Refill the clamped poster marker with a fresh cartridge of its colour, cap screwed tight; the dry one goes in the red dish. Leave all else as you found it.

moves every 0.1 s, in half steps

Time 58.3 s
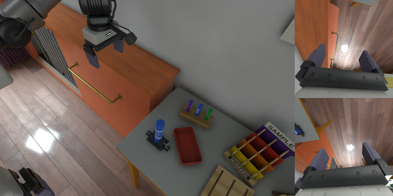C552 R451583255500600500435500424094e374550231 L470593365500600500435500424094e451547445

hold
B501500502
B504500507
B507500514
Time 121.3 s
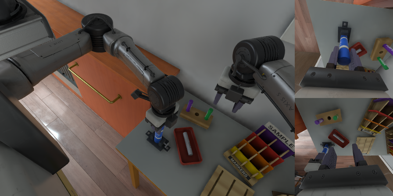C552 R563604327500600500586500449045e578565247 L515631322500600500572500569034e462582384

hold
hold
L502500500500494500500
L500500500500470500500
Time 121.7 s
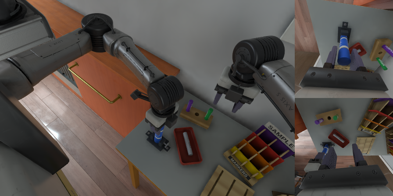C552 R563604327500600500586500449045e578565247 L515632322500600500569500572037e462582384

L500500500500442500500e502496500
L500500500500416500500
L500498500500398498500
L500496500500390498500
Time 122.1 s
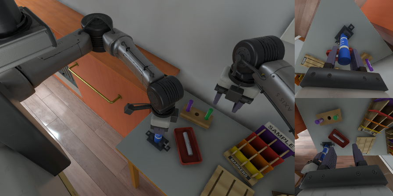C552 R563603327500600500586500449045e578567247 L515631322501600501510499600037e462582384

L500502502500390500500
L500502500498390500500
L500500500498390500500
L500500500500390500500e500500500
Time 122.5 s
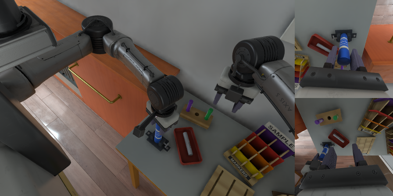C552 R563604327500600500586500449045e578567247 L515631322500600500433500574037e462584385

L500500500500390500500
L500500500500390500500
L500502500500390500500
L500500500500390500500
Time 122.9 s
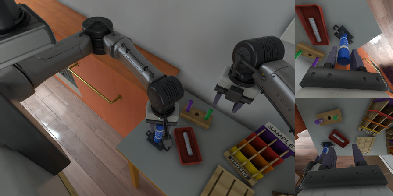C552 R563604327500600500586500449045e578566247 L515632322500600500400500500037e462585384

L500500500500390500500e500500500
L500500500500390500500
L500500500500390498500
L500500500500390498500
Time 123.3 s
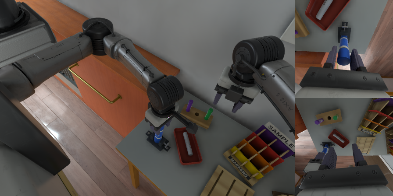C552 R563604327500600500586500449045e578566247 L515631322501600501433501426037e462586384

L500500500500390500500
L500500500498390500500e500502500
L500500500498390500500
L500500500500390500500
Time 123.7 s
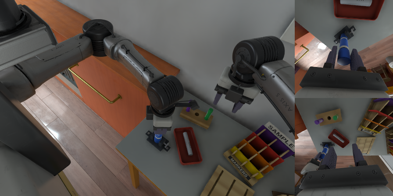C552 R563604327500600500586500449045e578567247 L515631322500600500510500400037e462587384

L500500500500390500500
L500500500500390498500
L500500500500390500500
L500500500500390500500
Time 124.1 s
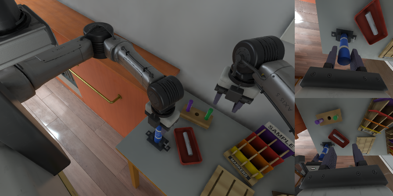C552 R563604327500600500586500449045e578566247 L515631322500600501580500440037e462589384

L500500500500390498500
L500500500500390498500e498506500
L500500500498392500500
L500500500498406500500
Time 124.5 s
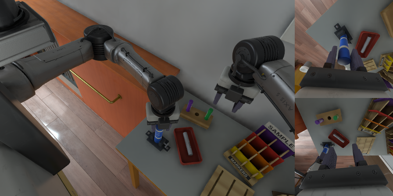C552 R563604327500600500586500449045e578566247 L515631322500600500599500517037e462591384

L500502500500426500483
L500500500500456500500
L500500500500482500500
hold
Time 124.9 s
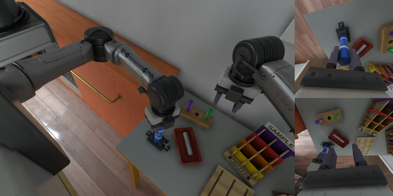C552 R563604327500600500586500449045e578566247 L515631322500600500590500544030e462593384

hold
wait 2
L500500500500530500500
L500500500500564500500e500488502
L500500500500588500500
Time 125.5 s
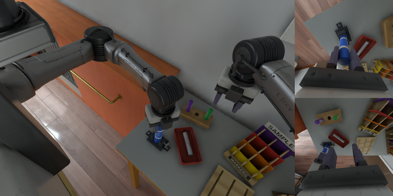C552 R563604327500600500586500449045e578566247 L515631322500600500598500522029e462592384

L500500500500602500500
L500500500502608500500
L500500500502610500500
L500500500500610500500
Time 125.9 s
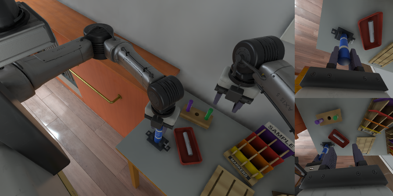C552 R563604327500600500586500449045e578566247 L515631322500600500584500445029e462590384

L500500500500610500500e500484502
L500500500502610500500
L500500500502610500500
L500500500502610500500
